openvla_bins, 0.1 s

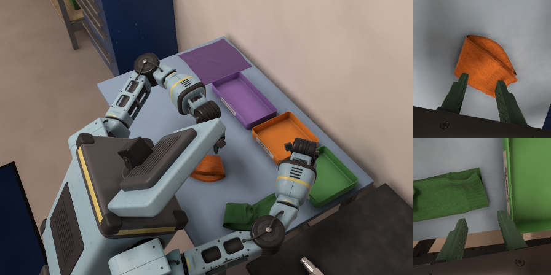R 314 176 1479, 4 66 75, 83 -44 34, 45. L 9 55 1570, 3 65 76, -94 27 -19, 41. Base. Camera 2167, -3 -65 -76

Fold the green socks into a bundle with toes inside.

128 127 129 128 128 128 104 128 128 128 128 128 128 95 128 128 128
